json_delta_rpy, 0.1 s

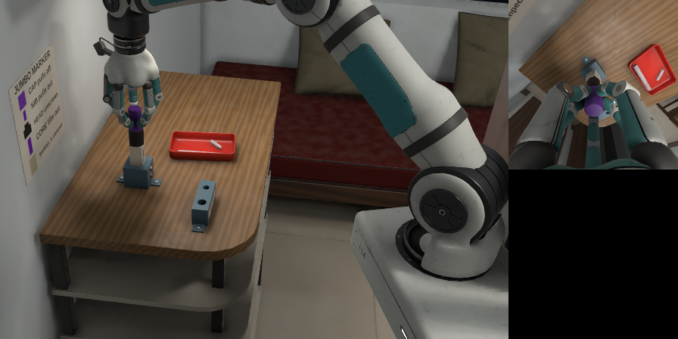R 496 -496 161, 0 0 -100, -95 32 0, 21, tips 0 -18 146, 18 -6 146, 11 16 146, -11 15 147, -17 -6 146. Camera 522 640 813, -20 -80 -57, -98 21 5

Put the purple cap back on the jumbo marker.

{"arm": {"grip": 0.15, "thumb": {"thumb_x": 0.0, "thumb_y": -3.0, "thumb_z": 1.0}, "index": {"index_x": 4.7, "index_y": -1.1, "index_z": 1.6}, "middle": {"middle_x": 2.1, "middle_y": 4.7, "middle_z": 1.6}, "ring": {"ring_x": -2.2, "ring_y": 4.7, "ring_z": 1.7}, "little": {"little_x": -5.2, "little_y": -1.1, "little_z": 1.7}}}
